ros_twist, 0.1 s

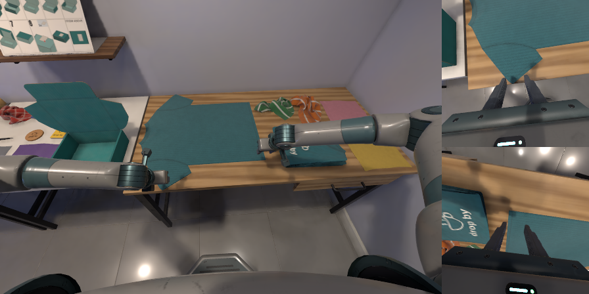R 621 -241 902, 43 1 -90, -2 100 0, 50. L 491 239 901, 42 1 -91, 3 -100 0, 49. Base. Head -3 52. Camera 131 -4 1580, 61 -3 -79, -5 -100 0

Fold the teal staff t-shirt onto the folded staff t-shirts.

right_twist: {linear: {x: 0.015, y: 0.004, z: -0.040}, angular: {x: 0.00, y: 0.00, z: 0.00}}
right_gripper: {position: 0.050}
left_twist: {linear: {x: 0.015, y: 0.005, z: -0.039}, angular: {x: 0.00, y: 0.00, z: 0.00}}
left_gripper: {position: 0.049}
cmd_vel: {linear: {x: 0.000, y: 0.000}, angular: {z: 0.00}}
head: {pan: 0.00, tilt: 0.00}
